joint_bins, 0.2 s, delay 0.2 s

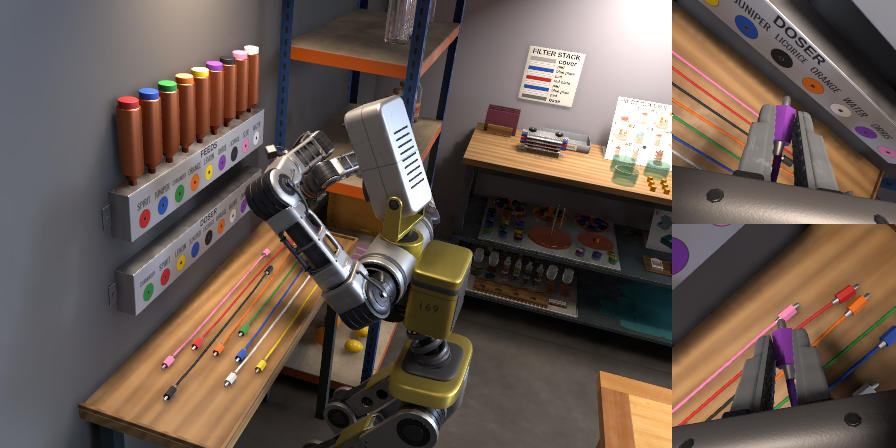R joints 118 59 -105 131 70 -89 -83, 438 -249 186, 56 -21 -80, -42 -90 -6, 15. L joints 136 11 -93 101 94 -91 -60, 416 -15 342, 66 7 -75, 42 -86 29, 15. Torso joints 307. Base. Camera -236 1294 1038, 29 -84 -46, -92 -37 10

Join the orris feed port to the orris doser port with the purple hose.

124 137 130 130 119 150 105 0 126 128 131 123 116 141 112 0 128 128 128 128
